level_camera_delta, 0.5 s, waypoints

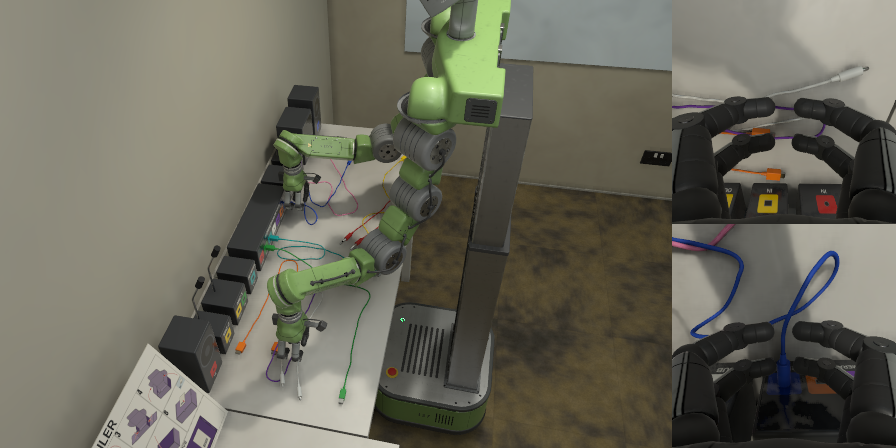R -182 1356 1499, 4 100 -1, -23 0 -97, 14, tips 18 -15 131, 18 15 130, -18 16 131, -18 -15 131. L -161 1324 895, 0 100 0, -23 0 -97, 14, tips 19 15 130, 18 -15 130, -18 -16 130, -18 15 130. Base. Camera 2249, -3 70 72, 100 4 0

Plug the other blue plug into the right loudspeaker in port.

R550460540500543501501t500500500i500500500m500500500r500500500 L501501499500500500501t499499500i500499500m500501500r500501500 B500500500
